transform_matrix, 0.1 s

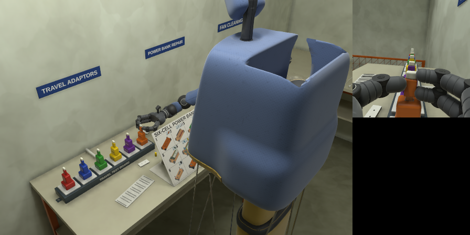R 684 -10 159, -3 100 1, 100 3 1, 12, tips 0 -19 157, 15 16 159, -15 16 159. Base. Camera -470 864 1134, 59 -60 -54, -72 -70 -1
matrix: -0.012 1.000 -0.025 0.684 -0.006 0.025 1.000 -0.010 1.000 0.012 0.005 0.159; gripper: 0.012; thumb: 0.000 -0.019 0.157; index: 0.015 0.016 0.159; middle: -0.015 0.016 0.159
base: 0.000 0.000 0.000

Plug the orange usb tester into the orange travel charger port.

matrix: -0.012 1.000 -0.025 0.685 -0.005 0.025 1.000 -0.011 1.000 0.012 0.005 0.159; gripper: 0.000; thumb: 0.000 -0.007 0.151; index: 0.015 0.006 0.155; middle: -0.015 0.005 0.153
